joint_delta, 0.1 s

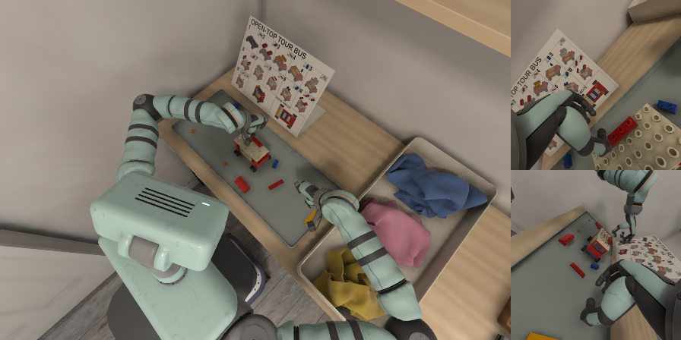R joints 95 67 -75 116 114 -54 6, 475 -69 121, 0 2 -100, 23 97 2, 15, tips 14 20 90, 14 58 92, 5 37 63. L joints 71 72 -47 122 86 -97 95, 541 217 127, 0 0 -100, -100 0 0, 16, tips 14 -19 91, 14 -59 92, 5 -36 62. Torso joints 153. Base. Camera 227 -146 897, 24 31 -92, 72 -69 -4

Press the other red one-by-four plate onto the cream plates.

R512417480475422518576499t500501500i499500500m500500500 L505524496486512476554499t500500500i500501500m500500499 B500500500
